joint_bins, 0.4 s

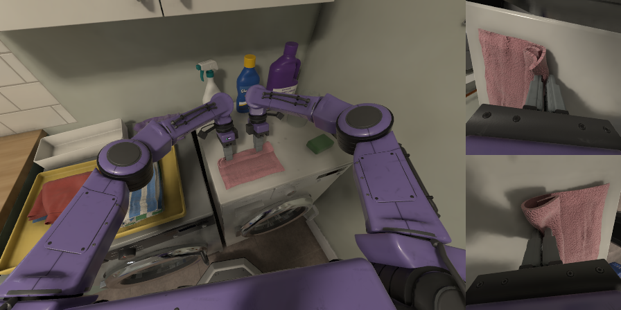R joints 102 20 58 61 -24 -107 -36, 569 -182 22, -30 -5 -95, -93 -19 31, 7. L joints 92 -7 72 40 -24 -109 2, 540 -52 21, -30 -7 -95, 93 20 -31, 9. Torso joints 706. Base. Head -8 52. Camera 124 -11 565, 61 -9 -79, -14 -99 0

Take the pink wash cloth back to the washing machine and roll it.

150 161 129 189 80 180 132 21 153 152 122 198 84 173 148 13 128 128 128 128 128 128
